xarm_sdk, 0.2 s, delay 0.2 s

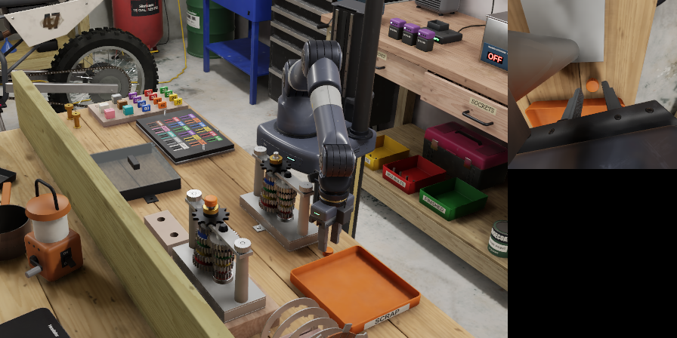R 451 500 36, 0 0 -100, -100 -8 0, 37. Base. Camera 1464 1341 959, -59 -65 -49, -75 66 3
arm.set_servo_cartesian([451.1, 500.4, 36.4, 179.9, 0.0, -85.3])
arm.set_gripper_position(287)
base.move(0.0, 0.0, 0.0)

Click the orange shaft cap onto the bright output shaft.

arm.set_servo_cartesian([451.3, 500.5, 13.7, 179.9, 0.0, -85.3])
